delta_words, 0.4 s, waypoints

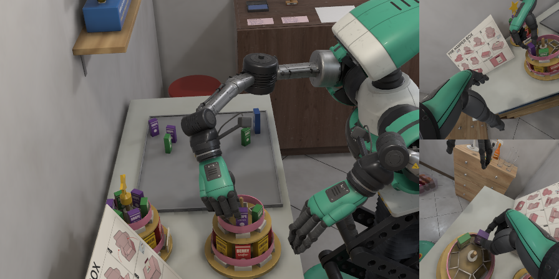R 13 832 910, 30 95 1, 3 0 -100, 5, tips 19 32 125, 18 60 125, 6 44 75, -10 40 66, -22 39 60. L 178 749 740, 1 100 0, 99 0 14, 96, tips 15 12 123, 21 -106 124, 4 -106 125, -13 -107 122, -28 -104 102. Base. Camera 1009, -3 57 82, 100 6 0

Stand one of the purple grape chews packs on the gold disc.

R down 7 tipaway 0 close 5t500503499i500497499m500500499r500500500l500500500 L right 0 B500500500
